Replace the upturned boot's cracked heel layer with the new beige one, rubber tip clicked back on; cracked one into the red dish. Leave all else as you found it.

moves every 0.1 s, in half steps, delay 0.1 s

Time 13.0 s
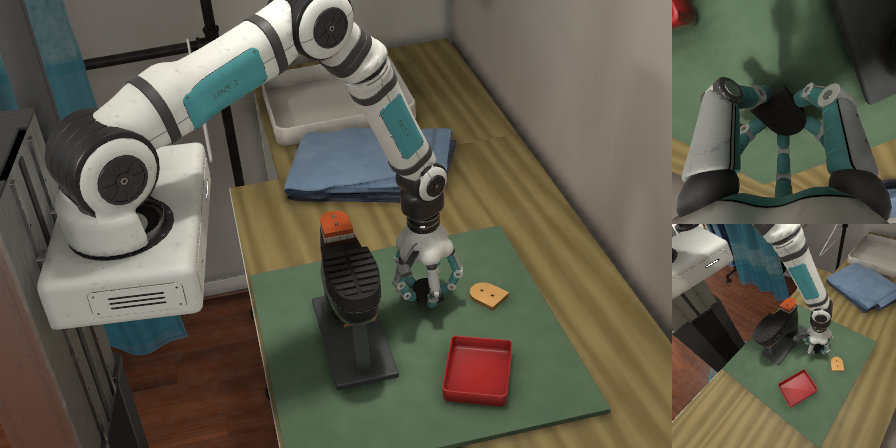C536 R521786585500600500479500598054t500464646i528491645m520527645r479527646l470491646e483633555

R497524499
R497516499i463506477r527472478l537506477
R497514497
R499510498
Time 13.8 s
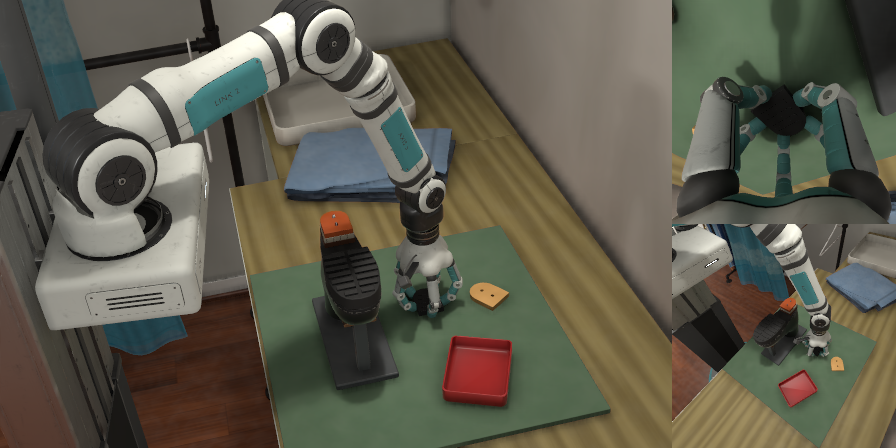C536 R521790585500600500480500598054t500464646i528491646m520527645r480527646l470491646e483637556

R499502496t500499500i501500500m500501500l499500500
R497500497r499501500
R497498497t500500499m499500500
R497494497t500501500
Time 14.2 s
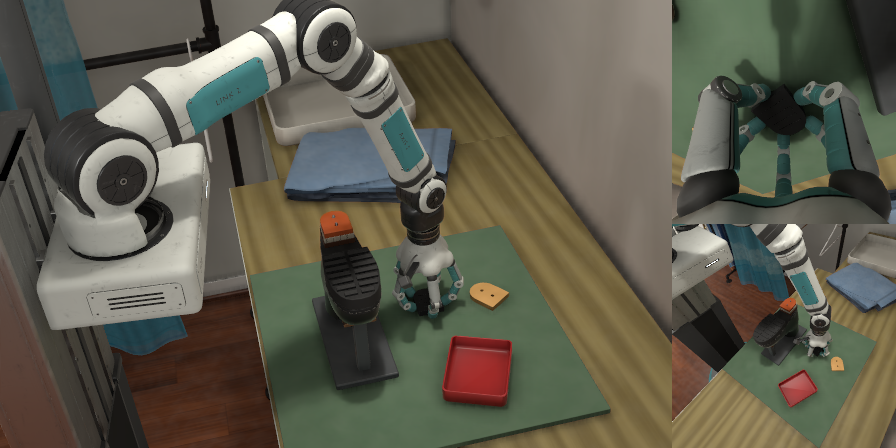C536 R521790585500600500479500598058t500461646i531491646m522528646r478529646l468491646e483637556

R497486497t500497500i502499500m501502500r498503500l498499500
R499474498t500492500i510496500m504507500r496507500l490496500
R499456498t500489500i516494500m507510500r494509500l485494500
R497438499t500494500i512496500m505507500r496506500l489496500
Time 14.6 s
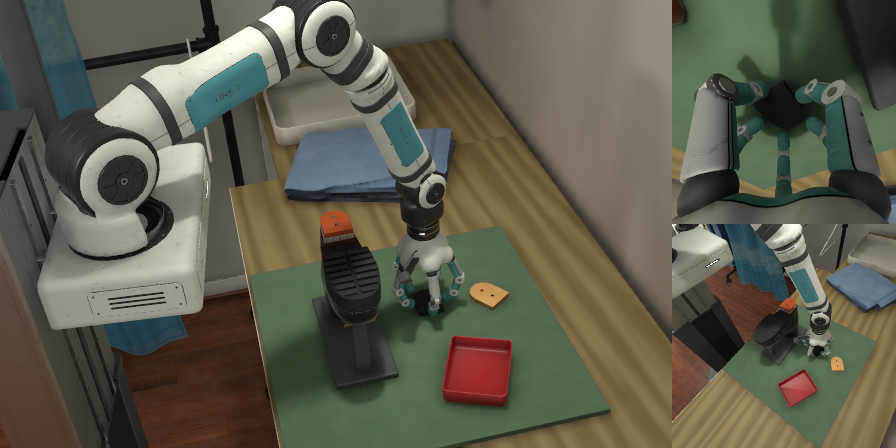C536 R521785585500600500479500598072t500454646i539488646m525534646r474535646l460487646e483632555

R497416499t500499500i506498500l495498500
R497404497t500502500
R499398496
R499396498
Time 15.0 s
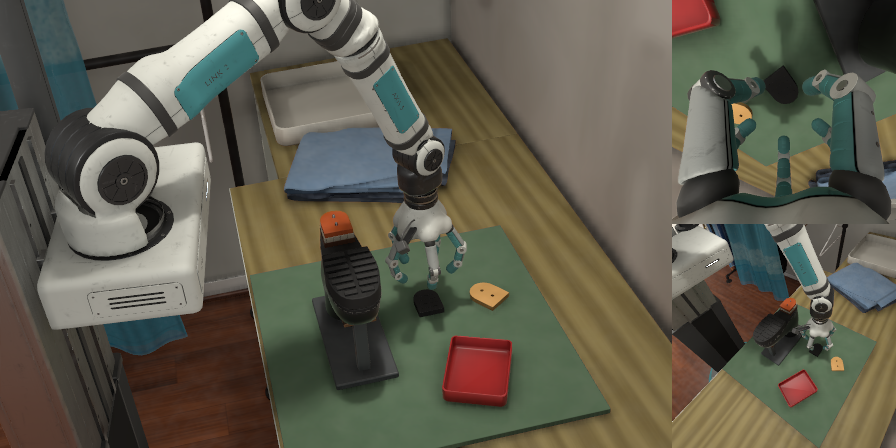C536 R520768585500600500479500598078t500453646i545486646m528538646r472537646l455486646e480619553

R495396497
R489398497
R477400495
R464406493
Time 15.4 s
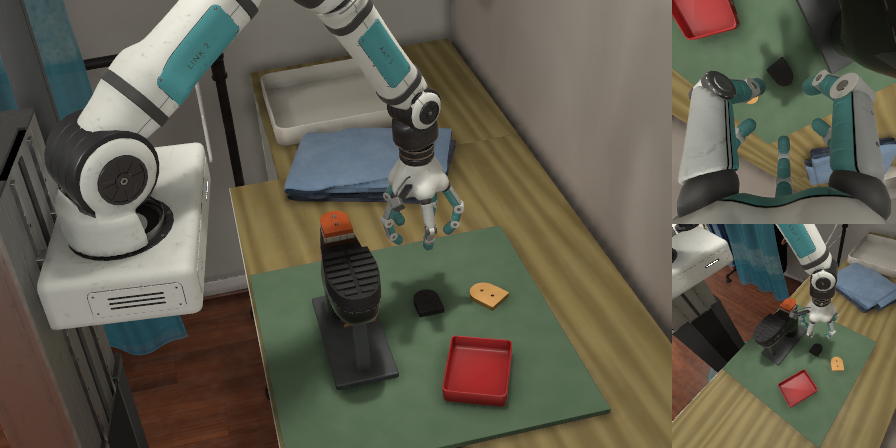C536 R518742585500600501479500598077t500453646i545486646m528538646r472537646l455486646e470598546

R446416490
R431428489
R416446488
R407462487
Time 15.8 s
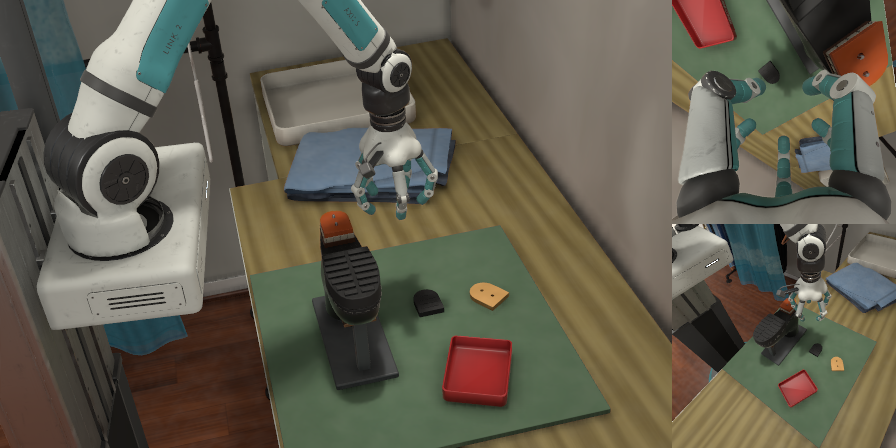C536 R506727583501600501479500598077t500453646i545486646m528538646r472537646l455485646e460586541

R403478486
R405494487
R427518489
R455536492
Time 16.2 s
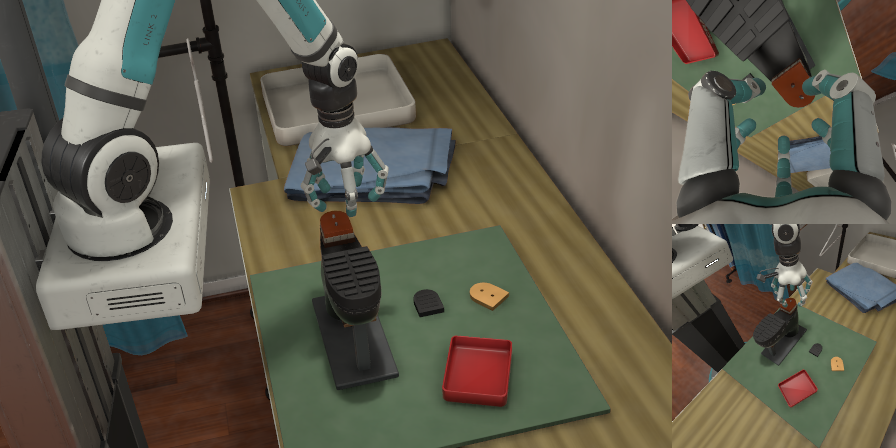C536 R484725580501600500479500598077t500453646i545486646m528538646r472537646l455486646e447577539

R480536496
R495524497
R499510496
R499502496
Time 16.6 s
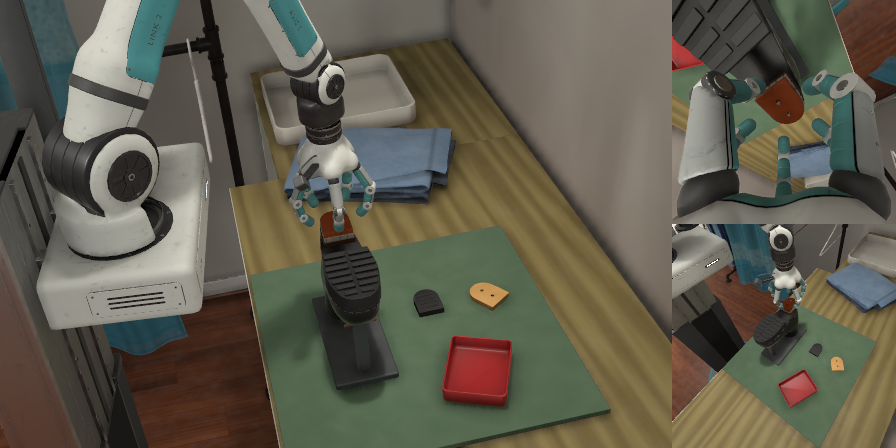C536 R482731580500600500479500598077t500453646i545486646m528538646r472537646l455485646e448580542

hold
hold
hold
R499508496500502500500t500503500i497501500m498498500r502498500l503501500
R498518494t500502500m498497500r502497500
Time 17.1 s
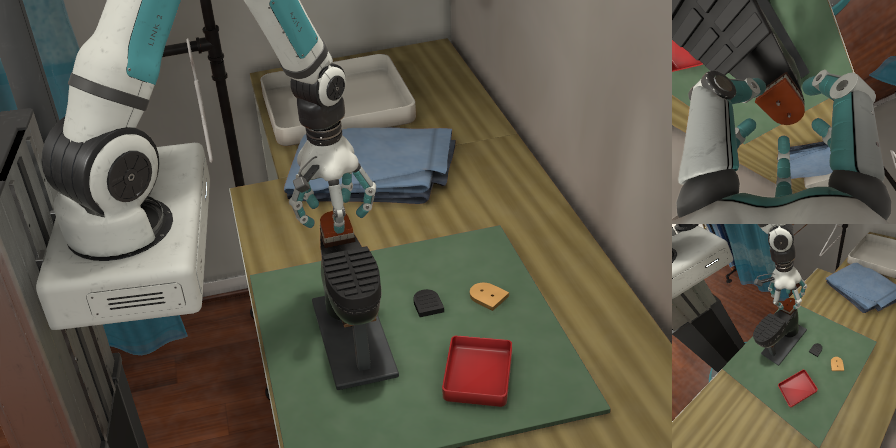C536 R482732580500600500479500598077t500453646i545486646m528538646r472537646l455486646e449580542

R499518496t500506499i491503498m494492498r506492498l509503498
R499514498t500501500i499500500m499499500r501499500l501500500
R497510497t500504501i497501501m498498501r502498501l503501501
R497504497t500503501i498501501m499498501r502498501l502501501
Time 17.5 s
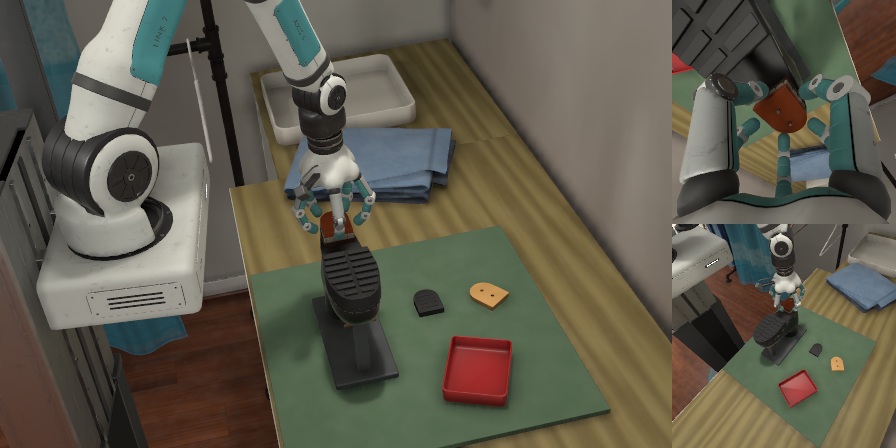C536 R482736580500600500480500598067t500458646i539487646m524533646r476533646l460487646e451582544

Rt500504501m498497501
Rt500505500i496501500m497496500r499500500l505501500
Rt500506500i496501500m497496500r499501500l504501500
Rt500506500i496501500m499500500l504501500
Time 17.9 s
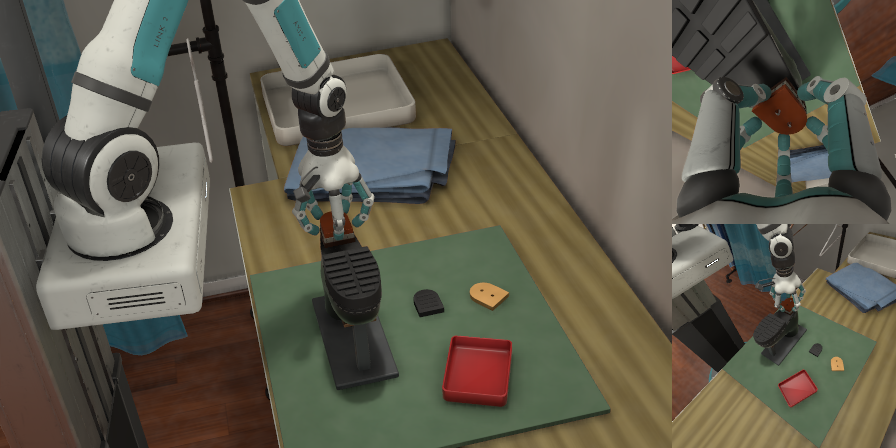C536 R481736580500600500480500598061t500463647i536489646m522531647r476533647l465488646e451583544

Rt500501500i496501500l504502500
R499500498t500500499i496501500m500500499l501500500
Ri496501500l499500500
Ri496501500
